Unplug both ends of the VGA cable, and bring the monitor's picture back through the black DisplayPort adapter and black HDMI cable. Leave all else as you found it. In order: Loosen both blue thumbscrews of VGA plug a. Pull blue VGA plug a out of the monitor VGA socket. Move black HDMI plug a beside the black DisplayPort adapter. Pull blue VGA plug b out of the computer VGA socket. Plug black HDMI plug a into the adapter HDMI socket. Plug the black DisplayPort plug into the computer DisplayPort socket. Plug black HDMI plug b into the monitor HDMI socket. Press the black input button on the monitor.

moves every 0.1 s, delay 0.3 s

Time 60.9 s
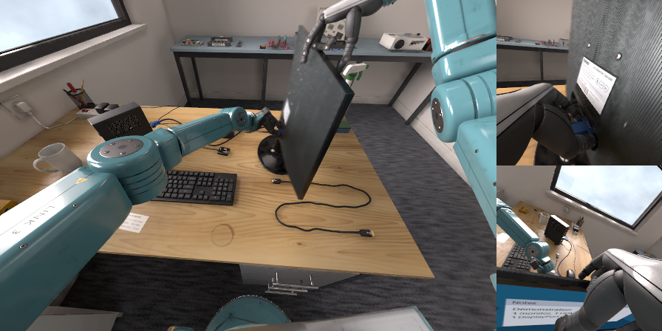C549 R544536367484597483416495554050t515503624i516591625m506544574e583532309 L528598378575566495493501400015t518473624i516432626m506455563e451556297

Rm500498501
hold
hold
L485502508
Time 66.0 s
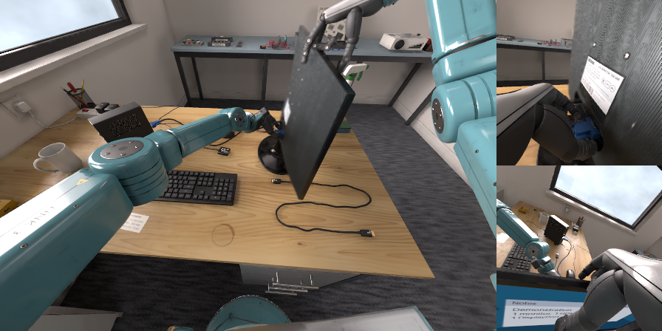C549 R544536367484597483416495555050t515503624i516591625m506543574e584532309 L528598379576565496494500400025t513481624i515424625m506457574e451556297

L508504499t503507501
Lt504507501
Lt505508501
L506505499501500499500t505505501
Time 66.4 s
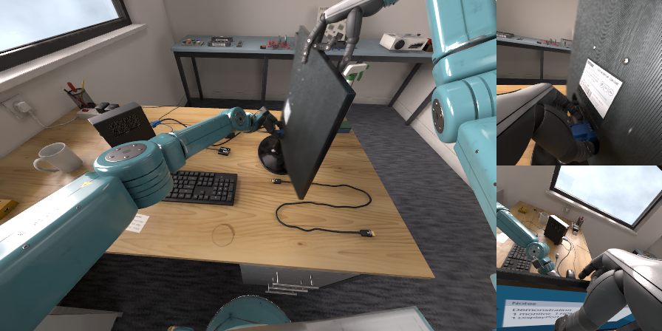C549 R544536367483597483416495555050t515503624i516591625m506543574e584532309 L529597379578562495494500400024t511480624i515424625m506457574e453557297

L501505499505501495500t504498500i500505499m500500499
L496506498509501491500t504493500i501509499m500500497
L491506499510501490500t502502501i500501500m500500501
L488505501510500491500t501504501i500497501
L490505503507499494500
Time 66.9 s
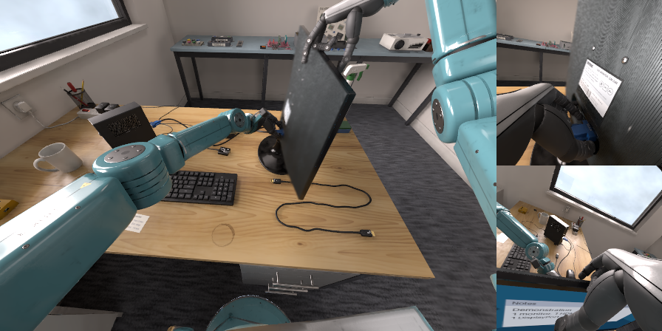C549 R544536367483597483416495555050t515503624i516591625m506544574e584532309 L528598379581559497493505400021t514478624i515427625m506457574e448561296

Rm500499502 Lt500502500
hold
hold
L496503504e498498501
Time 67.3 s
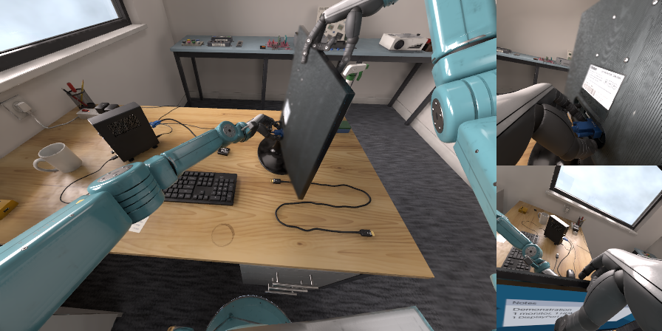C549 R544536367484597483416495555050t515503624i516591625m506544574e584532309 L526598379587550504494517402024t515480625i515426626m506457575e444569294

L494503505m499499500e498497501
Le499499501
hold
Lm500499500
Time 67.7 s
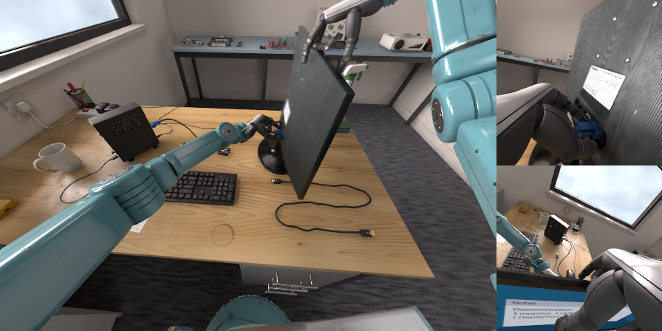C549 R544536367484597483416495555050t515503624i516591625m506543574e584532309 L525598379587550504494518402024t515481625i515426626m506457575e444568294

hold
Rm500499501 Lt500497500i500504500
Lt500495500i500506500m501500500
Lt500495500i500506500
Lt500495500i500506500
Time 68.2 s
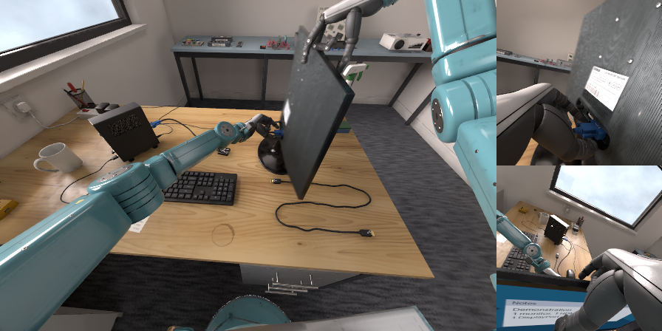C549 R544536367484597483416495555050t515503624i516591625m506543574e584532309 L525598379587550504494518402024t515480624i516427626m506456574e444568294

Lt499500500i500506500
Lt500501500i500506500m499500500
Lt500495499i500505499
Lt501486497i502513496m500500497
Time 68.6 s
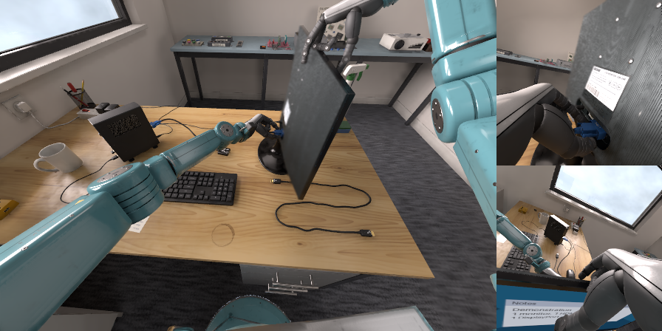C549 R544536367484597483416495555049t515503624i516591625m506543574e584532309 L525598379587550504494518402016t515476625i516434626m507456575e444568294

Lt502478494i503520492
Lt502477494i503522492m500500497
Lm500500497
Lm500500497
Rm501500502 Lm500500497
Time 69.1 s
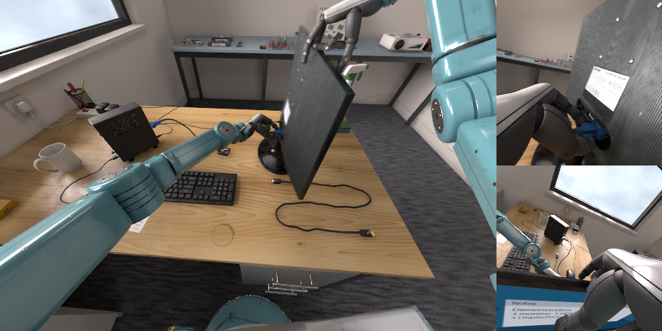C549 R544536367484597483416495555049t515503624i516591625m506543574e584532309 L525598379587550504494518402013t514474624i516437625m507456573e444568294

Lt504479493m500500497
hold
L498502502499500500500
L498501502495500500500t504480494i504522492m500500497
L498500503492500500500
L498500503490500500500
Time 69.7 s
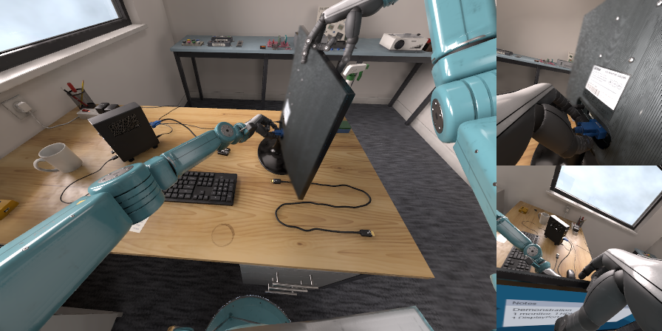C549 R544536367484597483416495554050t515503624i516591625m507543574e584532309 L525598379587550504494518402011t513471624i515437625m506455570e444569294

L498500503491500500500m500500497
Rm500500502 L498500503494500500500
hold
L498498503499500500500
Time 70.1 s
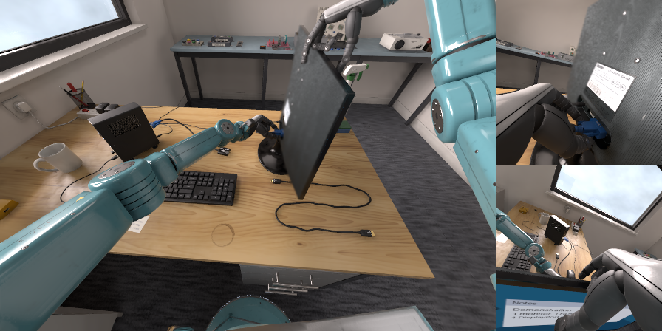C549 R544536367484597483416495554050t515503624i516591625m507543574e584532309 L525599379587550499494507400010t512471624i516437625m506454568e446565295

hold
hold
L498498503496500500500
Rm499499501 L498498504492500500500
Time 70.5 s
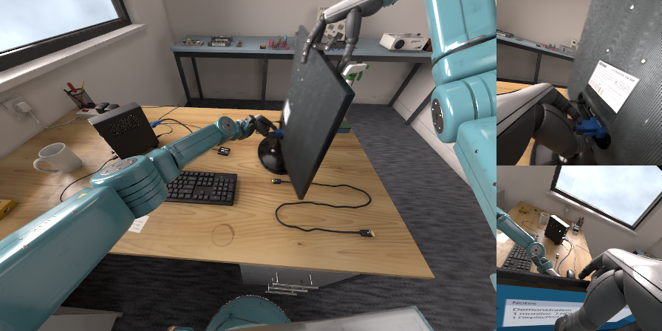C549 R544536367484597483416495554050t515503624i516591625m506543574e584532309 L525599379586551496494503400009t513470624i516439625m506453567e447564295

L498498504491499500500
L497498504491499500500t504480494i503519493m500500498
hold
Rm500500502
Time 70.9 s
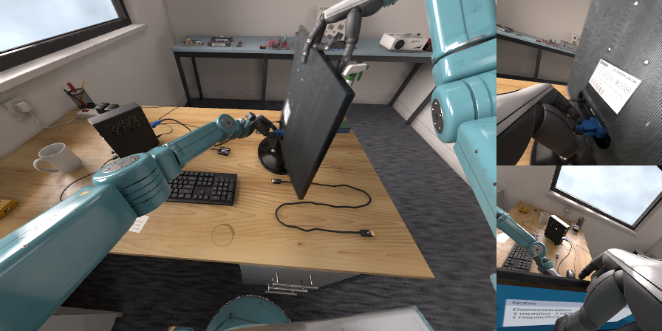C549 R544536367484597483416495554049t515503624i516591625m506543574e584532309 L525599379586551492493496400008t512470624i516441625m506453567e450562295

hold
Rm501500502
L497498504499499499500
L497498505496499500500
L497498504493500500500
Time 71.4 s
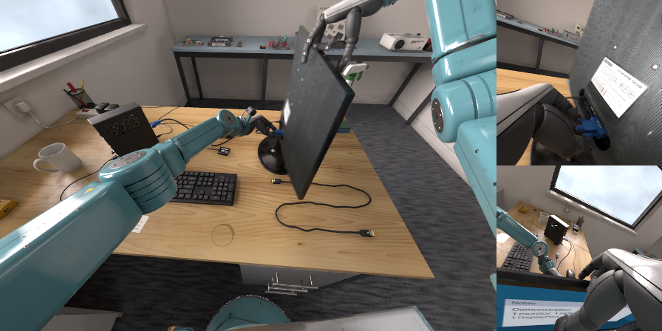C549 R544536367484597483416495555049t515503624i516591625m505543574e583532309 L525599379586550490494490401008t511471624i516441625m506453566e452561295

L497498503494500500500
hold
hold
hold
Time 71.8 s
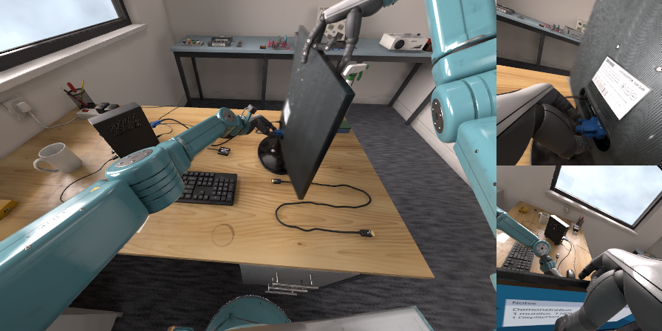C549 R544536367484597483416495554050t515503624i516591625m506543574e583532309 L525599379586550487494484402009t510471624i516441625m506453566e460558295

L500501501500500500500
hold
hold
hold
L498499503502500499500t506481494i503517493m500501499e487504502
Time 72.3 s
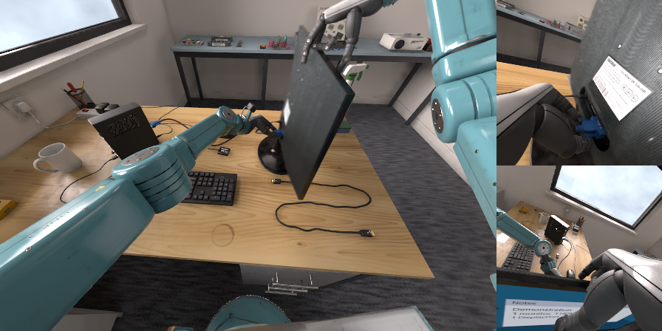C549 R544536367484597483416495554050t515503624i516591625m506543574e584532309 L525599379585550486494483402008t511470624i516441625m506453566e460558295

L498498503505500499500t505491497i501507497m500501501e474509504
L498498503506499499500t505504500i500491500m500503505
L498498502506499499500t504510501i499484501m500504507
L498498502504500499500t504511501i500483501m500503507
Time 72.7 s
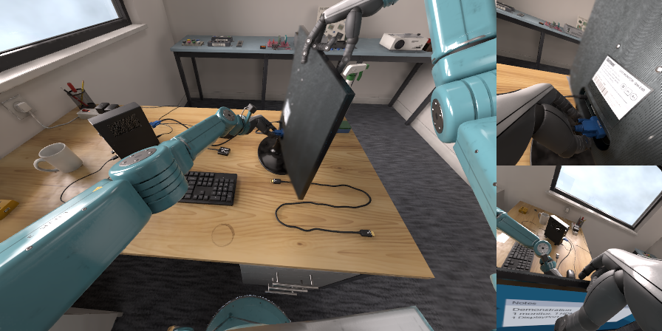C549 R544536367483597483416495554050t515503624i516591625m506543574e584532309 L525599379586550488494487401009t511471624i516441625m506453566e455560295

Lt504508500m500501505
Lt501503500i500497500m499500504
Lt499500500i500501500m499499504
Lt499499500
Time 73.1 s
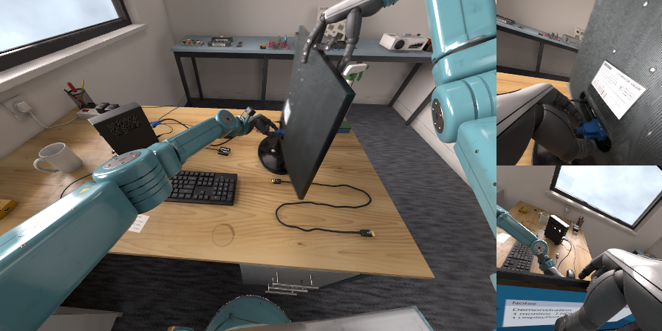C549 R544536367484597483416495554050t515503624i516591625m506543574e584532309 L524598379586550491494493400026t516482624i516424625m507457573e450561296

hold
R502518501 L502502501t500499500
Re499508502 L502501501e493503503
R502517501e499510503 L502501501500500500500e487505506
Re499512505 Lm500499502e483506508
Re498513506 L502501502e482505510
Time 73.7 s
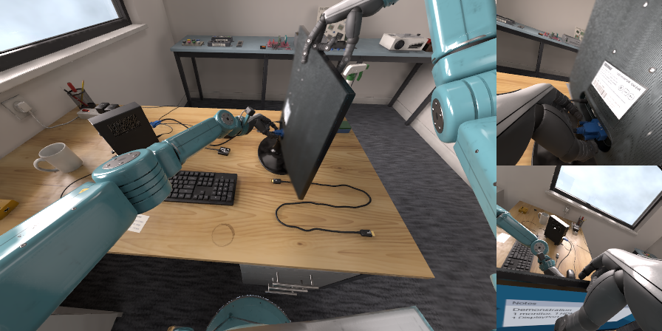C549 R544535367484597483416495554050t515503624i516591625m506543574e584532309 L524597379586550491494493400026t515482624i516425625m506457575e448561296

Re498514507 Le481505511
Re498515507 Le482503512
Re498515507 Lm501499501e484502511
Re497515507 Le486501511
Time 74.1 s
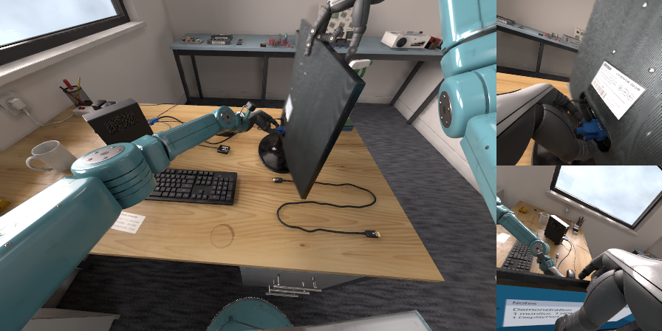C549 R545529364484597483416495555050t515503624i516591625m506543574e584528308 L524591376586550492494493400026t515482624i516425625m506457575e441557297

Re497514507 Le488501510
R502518501e497514507 L501502501e490500508
Re498513506 L501502501m499499502e493500507
R502519501e499512505 Le495501505
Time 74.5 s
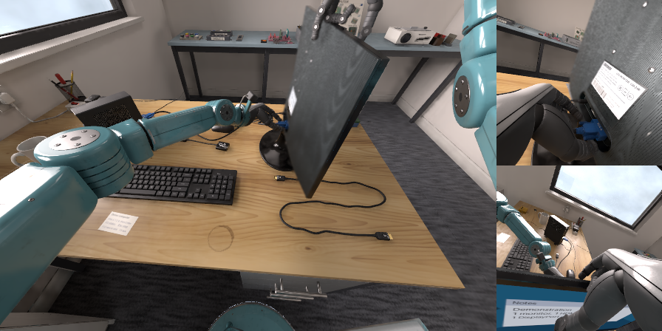C549 R545520359484597483416495555050t515503624i516591625m506544574e583522306 L525582372586550492494493400026t515482624i516425625m507456574e436549297

Rm500499501e499511505 L502503502
hold
R502518501 Lm500500501
R502517501 L501502501
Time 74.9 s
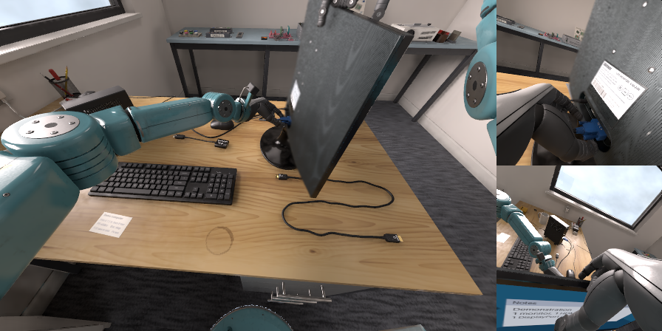C549 R546515357483597483416495555050t515503624i516591625m506544574e582519305 L525577369586550492494493400026t515482624i516425625m506456575e433544297

hold
Rm500498501
L501503501498500499500
L501503502491499499500
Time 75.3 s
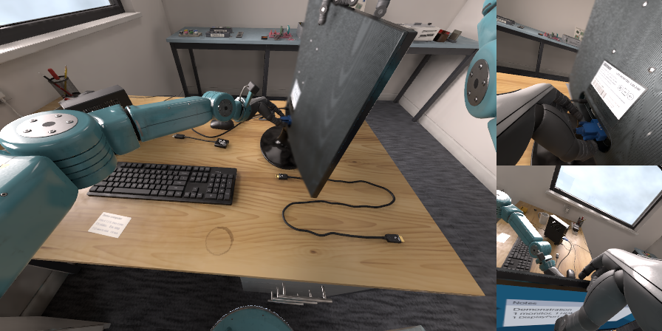C549 R546515357484597483416496555050t515503624i516591625m506544574e582519305 L525577369586550491494493400026t515482624i516425625m506456575e433544297

L502502502485499499500
L502502501483499499500
L502503501485499498500
hold
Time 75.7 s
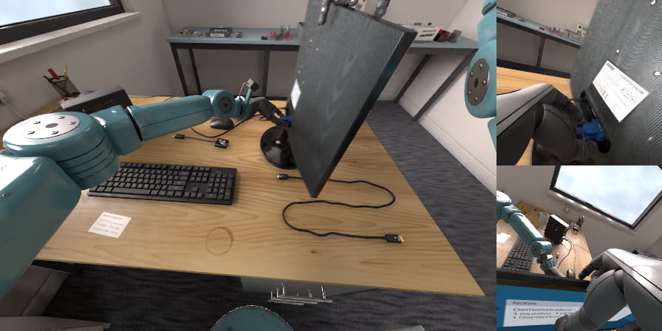C549 R545515357484597483416496555050t515503624i516591625m506543574e582519305 L525577369587548487495482402026t515482624i516425625m506456575e435545297

L502502500497500500500m499501500
hold
R503517501m500499500 L502502501500500500500
hold
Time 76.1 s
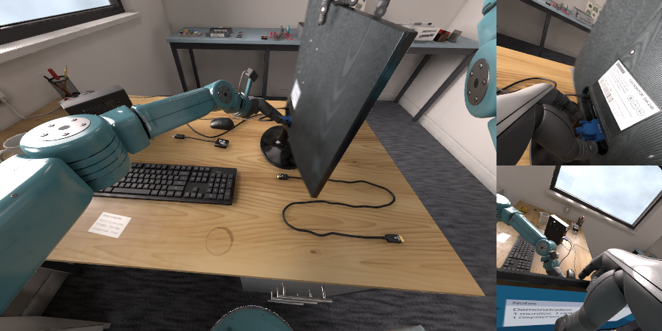C549 R545515357484597483416496555050t515503624i516591625m506543574e582519305 L525577369588544481495469405026t515482624i516425625m506456574e438545297

hold
Lt500496500i500504500m501500500
Lt500495500i500505500
Lt500495500
Lt500496500i500505500
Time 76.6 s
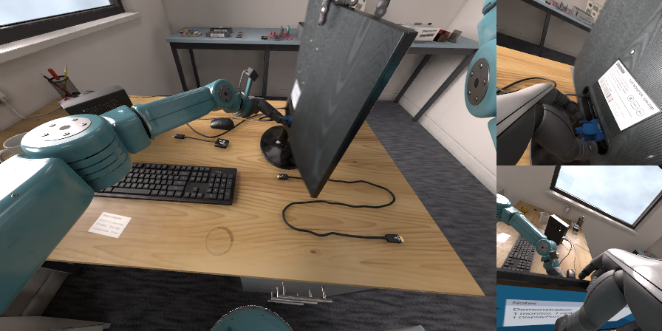C549 R546515357484597483416496555050t515503624i516591625m506544574e582519305 L525577369588544481495469405026t515481624i516425625m505457574e438545297

Lt500496500i500505500
Lt500501500i500505500
Li500505500
Rm501498500 Li500505500
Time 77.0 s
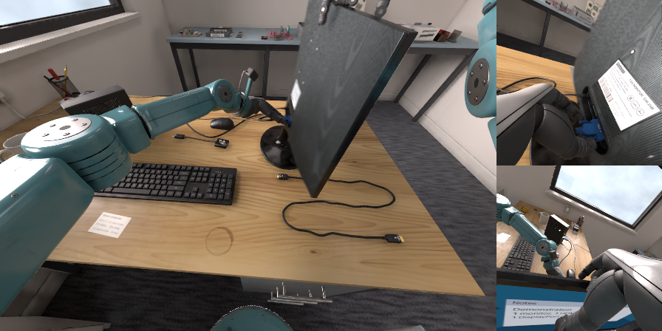C549 R546515357484597483416496555050t515503624i516591625m506544574e582519305 L525577369588544481495469405018t515477625i516431626m506456574e438545297

Li500505500
hold
Rm500498500 Lt500488498i501511497m500500499
Lt502473492i504525490m500500497
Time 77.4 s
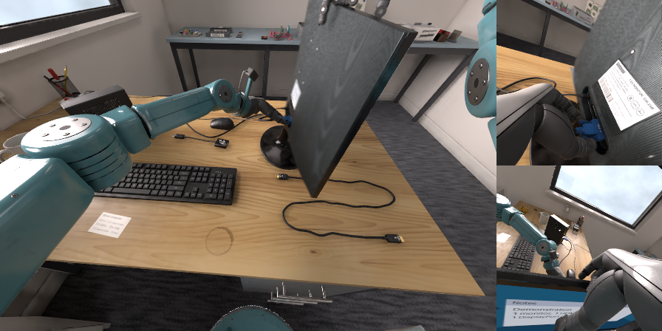C549 R546515357484597483416496555050t515503624i516591625m506543574e582519305 L525577369588544481495469405016t515478625i516436626m506456574e438545297

Lt504461485i507535481
Lt504462484i508535481m500500497
Lm500500497
Lt500465485i507535481
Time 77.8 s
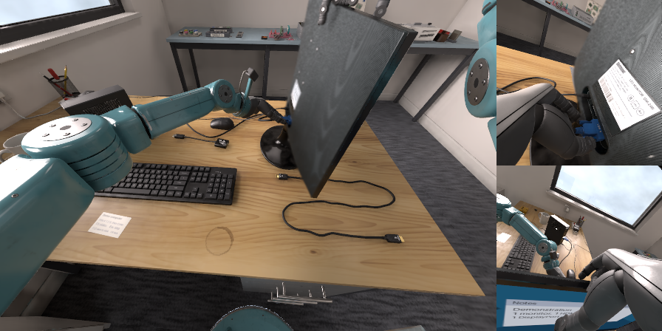C549 R545515357484597483416496554049t515503624i516591625m506543574e582519305 L526577369587544480495468405011t516474624i516440625m506456573e439545297

Li508536480m500500497
Lt500465484
Rm500499500
L502501501500499500500
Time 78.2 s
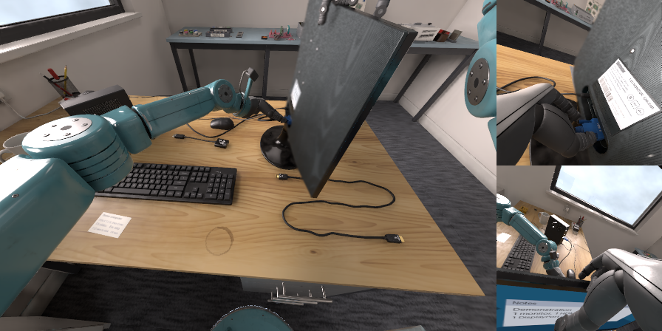C549 R545515357484597483416496554049t515503624i516591625m506543574e582519305 L526577369587544480495468405008t520470624i516440625m506455571e439546297

L502500502497499501500
L502500502494499501500
L502500503493499501500
L502500502493500501500t501464484i508537480m500500497
hold
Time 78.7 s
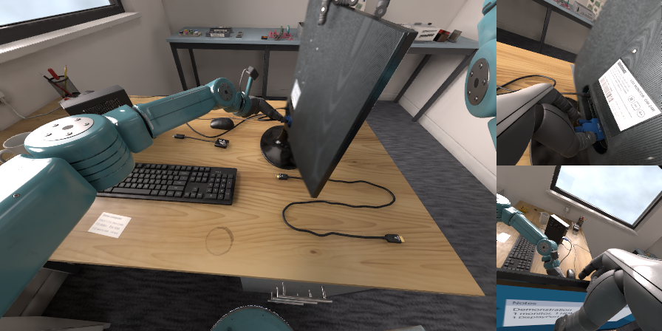C549 R545515357484597483416496555050t515503624i516591625m506543574e582519304 L526577369587544478495463407008t519470624i516440625m506454571e441545297

hold
L502500501499499500500t503462483i508537479m500500497
hold
L502500501500500500500
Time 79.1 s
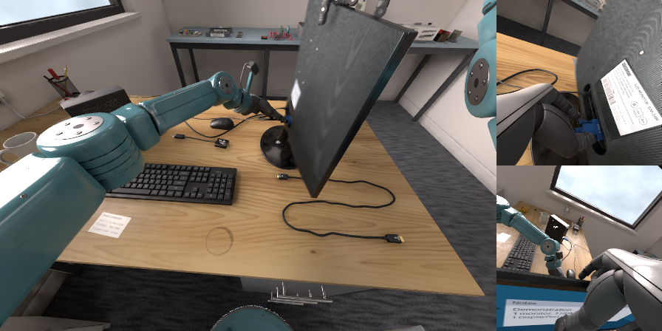C549 R546515357484597483416496555050t515503624i516591625m506543574e582519304 L526577369587543475495457410008t517471624i516441625m506454568e444545297

Lt503462483i508538479m500500498
hold
L501501501t504458479i509542475m500501498
L499501502t504456477i510543473
L497501503t504456478m500501498
L494501504t503463483i508538479m500500498
Rm500498499 L492502504t501469488i506532485m500500498
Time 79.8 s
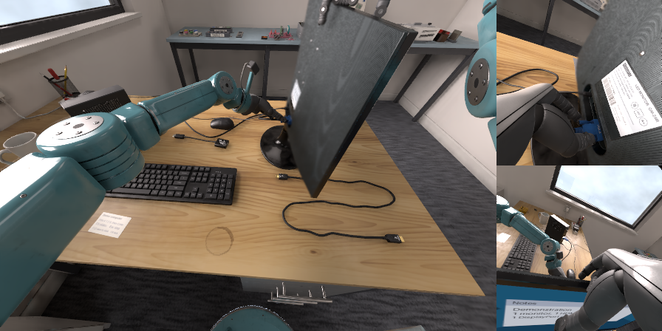C549 R546515357484597483416496555050t515503624i516591625m506543574e582519305 L526577369587543475496457410008t517471624i516441626m506454565e444545297

L491502505t502465485i507535482
L490502505t502460482i508539478m500501499
Lt503456478i509543474m500501500
Lt504454475i510545471
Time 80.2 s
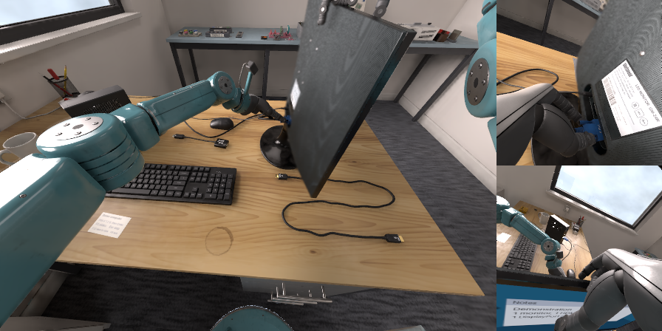C549 R545515357484597483416496554050t515503624i516591625m506544574e582519305 L525577369587542475495457410009t518471624i516441626m506454563e443545297

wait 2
L488502506
L486502507501499501500
Rm501497499 L484502508
L482502508501499500500
L480502509
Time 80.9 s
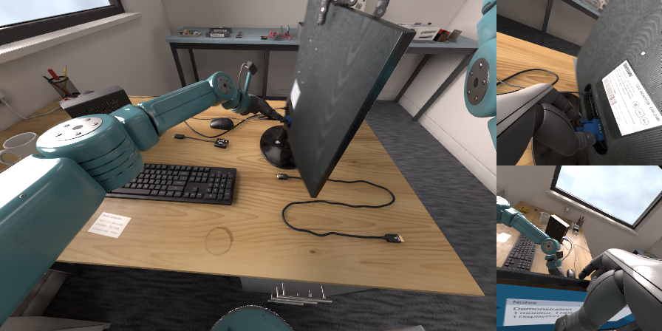C549 R545515357484597483416496554050t515503624i516591625m506544574e581519305 L525577369587542475494458410008t518471625i516441626m507455563e443545297

L479502510501498501500
hold
hold
L479502510
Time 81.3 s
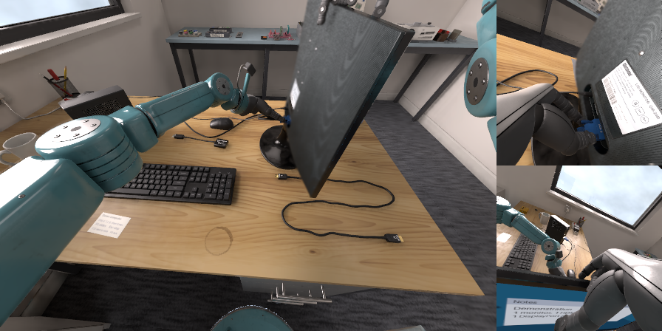C549 R545515357484597483416496554050t515503624i516591625m506544574e581519305 L524577369587542475494459409008t519471625i516441626m507455563e442546297

L478502510
L477502510
L476502510
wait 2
L483503508
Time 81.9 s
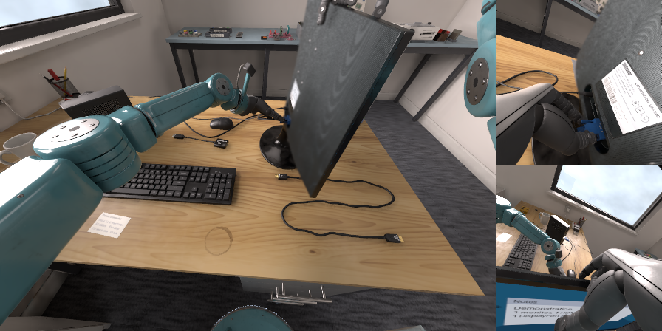C549 R545515357484597483416496554050t515503624i516591625m506543574e581519305 L524577369587542475494459409007t519470625i516440626m507455563e441546297

L490503505
L496503502e496495500
L501503500
L501503500
Rm500499499
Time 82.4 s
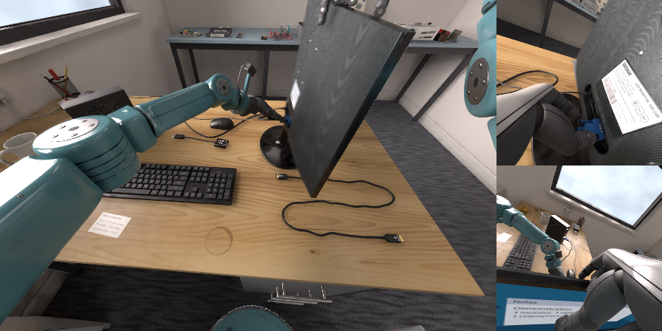C549 R545515357484597483416496554049t515503624i516591625m506543574e581519305 L525577369587543476495460409007t519470625i516440626m507455563e441545297

L500504500
Rm500500499
L501501501500500500500
hold
Rm500499500
Rm500500501
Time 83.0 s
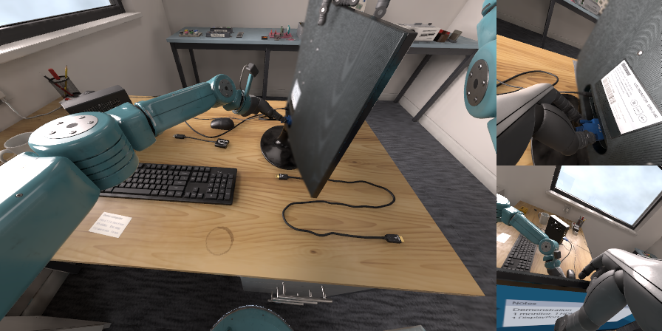C549 R546515357484597483416495554049t515503624i516591625m506543573e582519305 L525577369587543477496460409007t518470624i515440626m507455563e441544297

L501501501
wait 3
Lt504456477i510545473
Lt503460481i509542476m500500501
Lt500480493i504520491m500501505
Lt498504499i501495498m500502509
Lt497510500i499487499m500501506
Lt497512500i499486499m500500504
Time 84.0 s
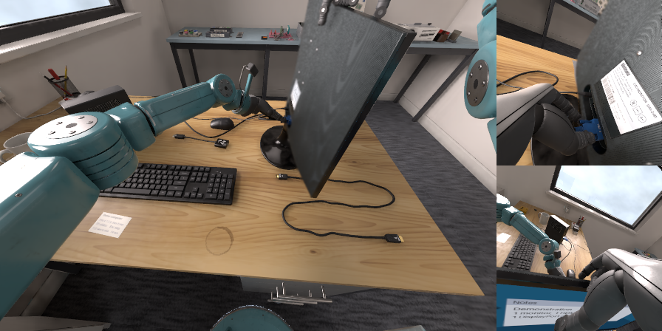C549 R546515357484597483416495554050t515503624i516591625m506543574e582519305 L525577369587543477496460409007t518470624i516440626m507455564e441544297

Li499488500m499500504
Lt499503500i500497500m499499508
Li500501500
Lt500499500i500503500m500498506
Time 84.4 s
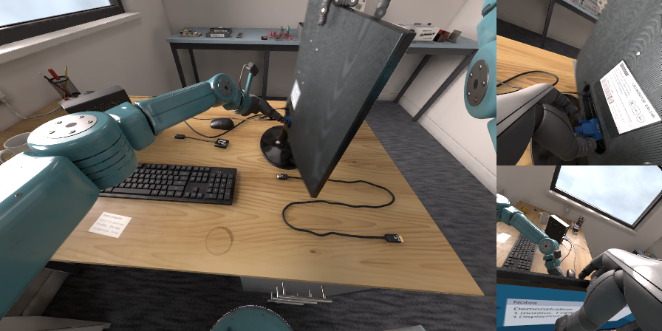C549 R546515357484597483416495555050t515503624i516591625m506543574e582519305 L525577369587543477496460409024t515480624i515425625m506457571e441544297

hold
hold
L501505501505501500500
L502507500511501500500
L501507500514500499500
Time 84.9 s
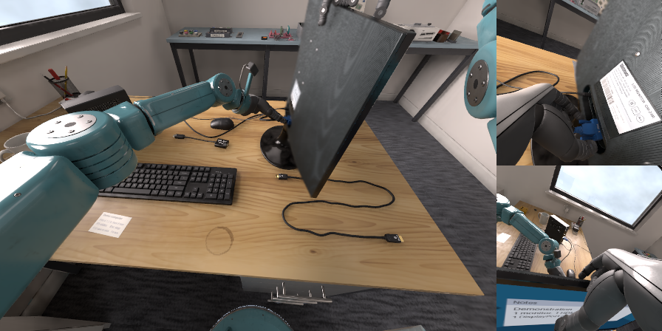C549 R546515357484597483416495555050t515503624i516591625m506543574e582519305 L525577369587543477496460408024t515480624i515426625m506457575e441544297

L501506500514500499500m500498502
L501505501514501499500
L501505501514501499500
L501506501513501499500
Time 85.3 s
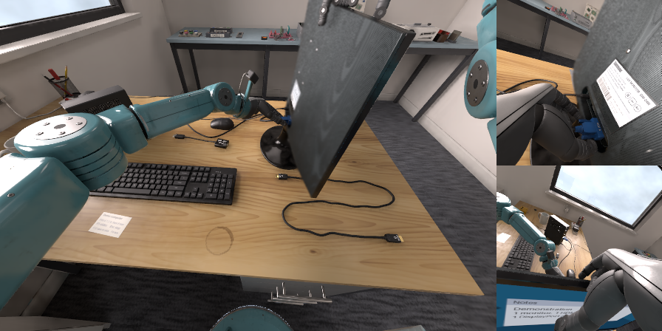C549 R546515357484597483416496555050t515503624i516591625m506544574e582519305 L525577369587546485495477403024t515480624i515426625m506457575e435545297

L501505501512500499500m499499503
L501505501507500499500
L501505501m499499503
hold
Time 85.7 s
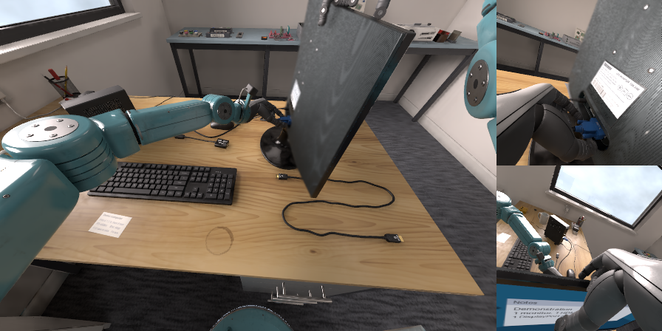C549 R546515357484597483416496555050t515503624i516591625m506544574e582519305 L526578369588547494495497400024t515480624i515426625m507456574e432545297

hold
Lt500495500i500504500m500500501
Rm500499501
Li500504500m500499501
Lt500496500i500504500m500499501
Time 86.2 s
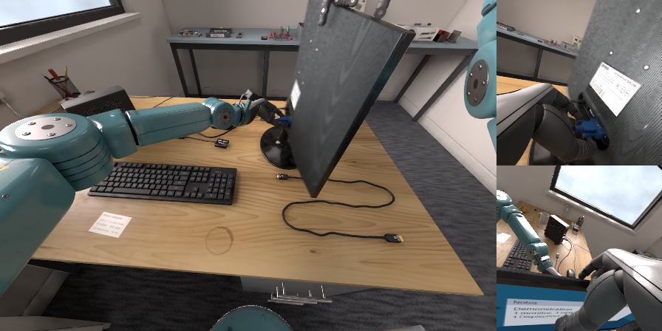C549 R546515357484597483416496555050t515503624i516591625m506544574e582519305 L526578369588547495495499400022t515479624i515427625m506457574e432545297

Li500504500
Lt500501500i500504500
Li500504500
L501505502500500500500t500497499i500502499
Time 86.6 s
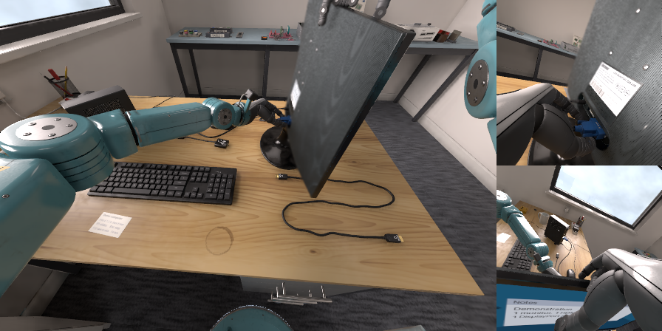C549 R546515357484597483416496555050t515503624i516591625m506544574e582519305 L526578369588547495495499400015t515475624i515432625m506457573e432545297

Lt501492499i501506499m500499499
Lt501491498i501507498m500500497
Lm500500497
Lt501492499m500500497
Lm500500497
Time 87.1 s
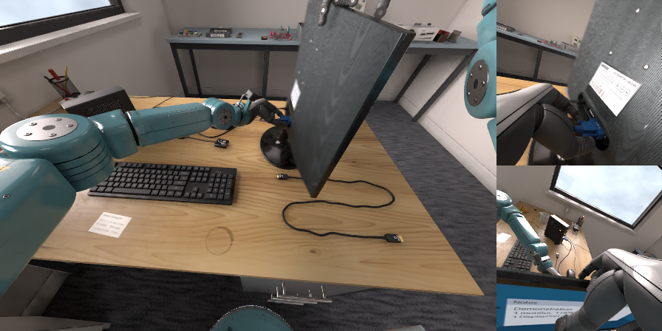C549 R546515357484597483416496555050t515503624i516591625m506544574e582519305 L526578369588547495495500400014t515474624i516434625m506457571e432545297

Rm500498501 L499504501m500500497
Lm500500497
hold
Lt501492498i501507499m500500497
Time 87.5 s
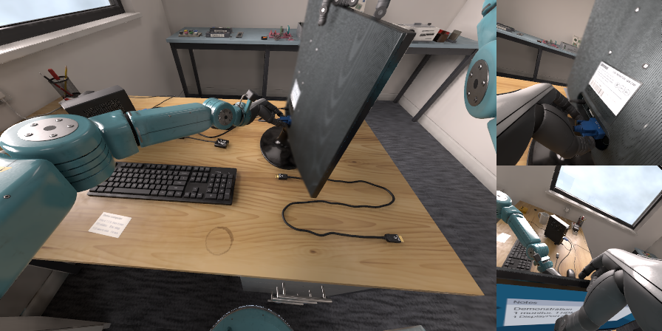C549 R546515357484597483416496555050t515503624i516591625m506543574e582519305 L526578368588547495494500400013t515474624i515434625m506456568e432545297

hold
Rm501500500
Lt501492498m500500497
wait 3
Rm500499501
hold
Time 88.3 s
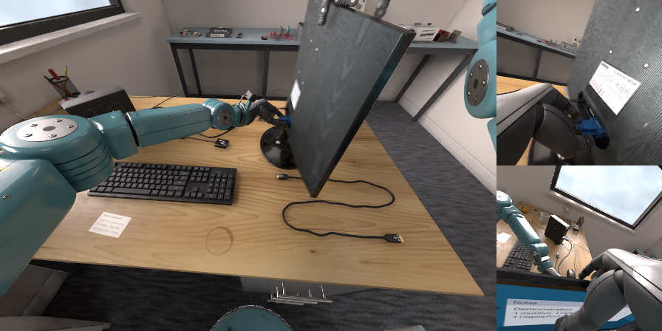C549 R546515357484597483416496554050t515503624i516591625m507543574e582519305 L526578368588547495494499400013t515473624i516435625m506455564e431545296

hold
Lt501497499i501503499m500500501
Lt500505500i500496500m500500502
Lt499505500i502495500m500500503
Lt493502500i507497500
